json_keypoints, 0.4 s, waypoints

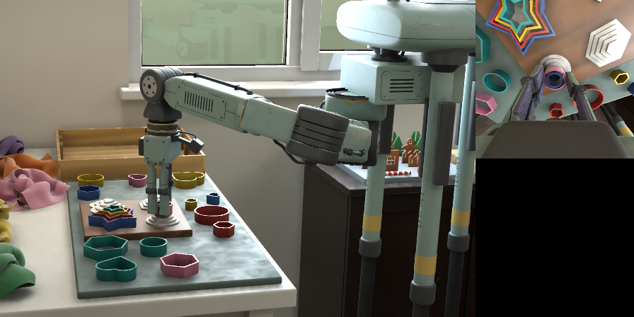R 651 23 73, 0 0 -100, -47 -88 0, 39. Base. Camera 872 1527 547, -24 -94 -24, -97 24 2
{"arm": {"points": [651.5, 22.5, 192.7, 665.3, 48.7, 72.8, 637.5, -3.2, 72.6]}, "base": [0.0, 0.0, 0.000]}

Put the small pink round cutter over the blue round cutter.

{"arm": {"points": [651.5, 22.5, 188.0, 664.1, 46.3, 68.1, 639.1, -0.5, 68.0]}}
